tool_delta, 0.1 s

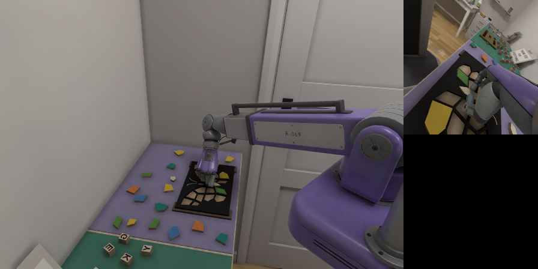R 54 636 789, 5 100 1, -20 2 -98, 0, tips 17 35 104, 19 60 105, 7 33 70, -7 29 65, -17 31 56. Base. Camera 650, 1 47 88, 100 -2 0

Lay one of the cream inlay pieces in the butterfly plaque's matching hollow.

R499500493500500500501t500498500i500503501m500500502r500500501l500500501
